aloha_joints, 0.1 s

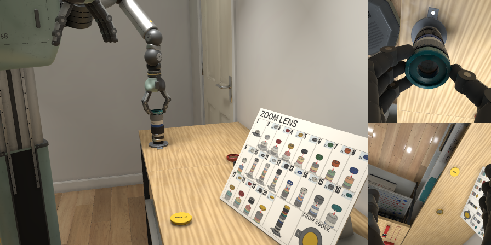R joints 135 -2 -116 82 -71 48 81, 515 45 1348, 0 0 -100, 0 100 0, 126, tips 0 -75 145, 23 74 147, 0 74 147, -23 74 147. L joints 61 130 -110 126 -44 -8 -35, 86 552 1013, 0 0 -100, 41 91 0, 50, tips 0 33 144, 23 -27 146, 0 -35 147, -23 -28 146. Torso joints 924. Base. Camera 1449 -395 1363, -76 61 -24, 64 77 -5
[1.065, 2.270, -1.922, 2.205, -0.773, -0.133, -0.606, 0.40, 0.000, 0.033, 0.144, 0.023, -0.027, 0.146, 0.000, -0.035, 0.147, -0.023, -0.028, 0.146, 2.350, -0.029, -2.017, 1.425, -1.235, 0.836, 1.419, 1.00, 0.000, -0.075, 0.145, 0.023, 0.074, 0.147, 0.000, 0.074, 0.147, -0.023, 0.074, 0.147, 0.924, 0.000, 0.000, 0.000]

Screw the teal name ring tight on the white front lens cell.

[1.003, 2.257, -1.894, 2.211, -0.737, -0.121, -1.050, 0.28, 0.000, 0.019, 0.141, 0.023, -0.024, 0.145, 0.000, -0.020, 0.144, -0.023, -0.024, 0.145, 2.353, -0.030, -2.018, 1.422, -1.237, 0.841, 1.416, 1.00, 0.000, -0.075, 0.145, 0.023, 0.074, 0.147, 0.000, 0.074, 0.147, -0.023, 0.074, 0.147, 0.922, 0.000, 0.000, 0.000]
